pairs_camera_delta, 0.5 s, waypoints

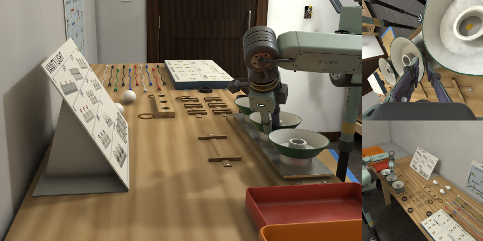R 216 10 1008, 23 63 75, -35 77 -54, 17. Base. Camera 1253, 1 -95 -31

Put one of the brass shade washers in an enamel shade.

position x=-32 y=-63 z=+12 rotation rx=+0.4 ry=+0.1 rz=-0.1 grip=+46 | base forward=+0 left=+0 turn_left=+0.0
